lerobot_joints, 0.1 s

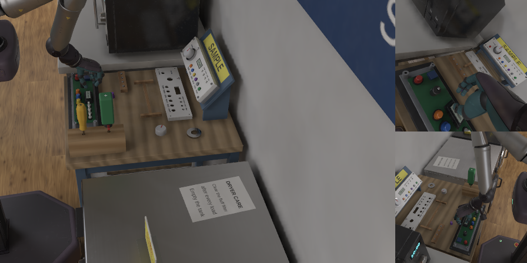R joints 14 67 26 132 9 -51 -40, 384 115 73, 1 -3 -100, 93 36 0, 24, tips 15 27 125, 24 66 125, 7 66 125, -10 40 66, -21 39 59. Torso joints 884. Base. Camera 297 -1507 1209, 24 72 -65, 96 -27 5
{"j1.pos": 13.6, "j2.pos": 66.7, "j3.pos": 26.1, "j4.pos": 131.9, "j5.pos": 8.9, "j6.pos": -50.9, "j7.pos": -39.5, "grip.pos": 25, "thumb_x.pos": 15.0, "thumb_y.pos": 27.1, "thumb_z.pos": 124.7, "index_x.pos": 24.1, "index_y.pos": 66.2, "index_z.pos": 125.0, "middle_x.pos": 6.6, "middle_y.pos": 66.5, "middle_z.pos": 125.3, "ring_x.pos": -9.6, "ring_y.pos": 40.2, "ring_z.pos": 65.8, "little_x.pos": -21.2, "little_y.pos": 39.2, "little_z.pos": 59.5, "t1.pos": 884.4, "forward.pos": 0.0, "left.pos": 0.0, "turn_left.pos": 0.0}

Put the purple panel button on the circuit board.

{"j1.pos": 12.2, "j2.pos": 67.4, "j3.pos": 27.8, "j4.pos": 125.9, "j5.pos": 19.8, "j6.pos": -50.3, "j7.pos": -37.4, "grip.pos": 25, "thumb_x.pos": 15.1, "thumb_y.pos": 27.8, "thumb_z.pos": 124.7, "index_x.pos": 24.1, "index_y.pos": 66.3, "index_z.pos": 125.0, "middle_x.pos": 6.8, "middle_y.pos": 66.0, "middle_z.pos": 125.5, "ring_x.pos": -9.7, "ring_y.pos": 40.2, "ring_z.pos": 65.3, "little_x.pos": -21.0, "little_y.pos": 39.1, "little_z.pos": 59.5, "t1.pos": 884.9, "forward.pos": 0.2, "left.pos": 0.2, "turn_left.pos": 0.0}
